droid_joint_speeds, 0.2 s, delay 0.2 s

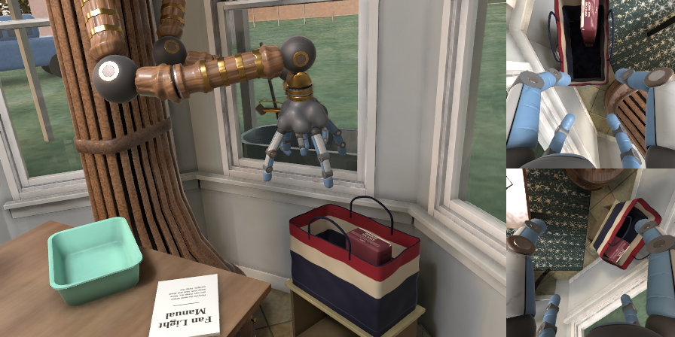R joints 55 30 -78 93 40 -95 -18, 623 -175 971, -2 18 -98, 71 70 11, 195, tips 0 -110 179, 109 0 179, 0 109 179, -109 0 179. L joints -87 38 128 107 -16 -78 58, 495 229 868, 21 -13 -97, 22 -96 17, 112, tips 0 71 179, 60 0 179, 0 -60 179, -60 0 179. Torso joints 626. Camera 928 -1153 1355, -40 85 -36, 92 39 -8

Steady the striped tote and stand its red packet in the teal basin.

[-0.07, -0.01, 0.04, -0.03, 0.00, 0.02, 0.10, 0.00, 0.000, 0.000, 0.000, 0.000, 0.000, 0.000, 0.000, 0.000, 0.000, 0.000, 0.000, 0.000, 0.00, -0.01, 0.04, -0.02, 0.02, 0.02, -0.03, 0.60, 0.000, -0.043, 0.000, -0.003, 0.000, 0.000, 0.000, 0.003, 0.000, 0.003, 0.000, 0.000, 0.000]
